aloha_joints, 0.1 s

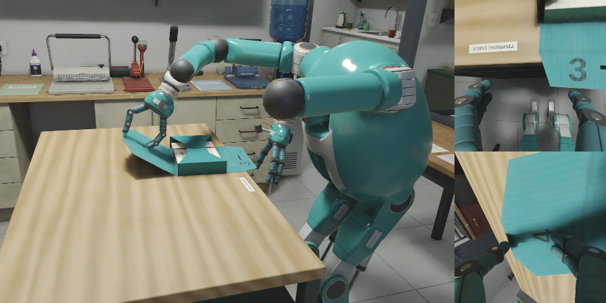R joints 106 52 -80 90 -117 60 78, 678 -90 928, 59 13 -80, -81 18 -57, 65, tips 0 -41 145, 12 41 146, -12 41 147. L joints 107 36 -89 139 -114 97 33, 322 53 844, 35 10 -93, -6 -99 -13, 125, tips 0 72 146, 12 -70 147, -12 -71 147. Torso joints 422. Base. Camera 778 1070 1335, -29 -89 -36, -95 30 4
[1.869, 0.623, -1.554, 2.422, -1.994, 1.685, 0.570, 0.99, 0.000, 0.072, 0.146, 0.012, -0.070, 0.147, -0.012, -0.071, 0.147, 1.842, 0.906, -1.389, 1.563, -2.043, 1.055, 1.365, 0.52, 0.000, -0.041, 0.145, 0.012, 0.041, 0.146, -0.012, 0.041, 0.147, 0.422, 0.000, 0.000, 0.000]

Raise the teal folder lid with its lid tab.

[1.861, 0.623, -1.563, 2.413, -2.009, 1.680, 0.564, 0.99, 0.000, 0.071, 0.146, 0.012, -0.070, 0.147, -0.012, -0.071, 0.146, 1.844, 0.906, -1.389, 1.563, -2.041, 1.056, 1.364, 0.50, 0.000, -0.040, 0.145, 0.012, 0.041, 0.146, -0.012, 0.041, 0.147, 0.422, 0.000, 0.000, 0.000]
